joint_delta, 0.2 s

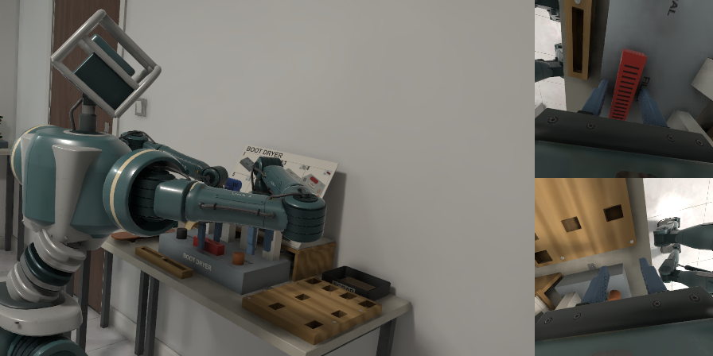R joints 88 64 -79 121 -85 99 -28, 377 -261 157, -1 0 -100, -100 7 1, 50. L joints 95 12 -101 88 -84 80 -19, 452 -5 86, 0 0 -100, 100 -7 0, 50. Torso joints 304. Base. Camera -580 -1017 538, 77 61 -16, 63 -77 11

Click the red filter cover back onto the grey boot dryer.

L509502507504508509501500 B500500500
